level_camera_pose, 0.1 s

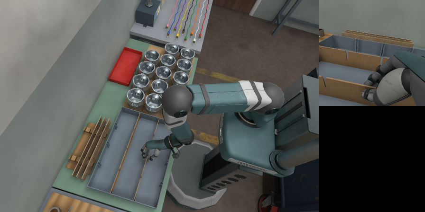R 63 1010 275, -28 82 -50, -90 -5 42, 4, tips 15 39 124, 20 57 126, 4 60 125. Base. Camera 1069, 11 86 50, 99 -12 0
R516752319472582450410495542004t500500500i500500500m500500500 B500500500

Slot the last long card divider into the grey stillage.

R515747319472583452409493541009t500498500i500503500m500500499
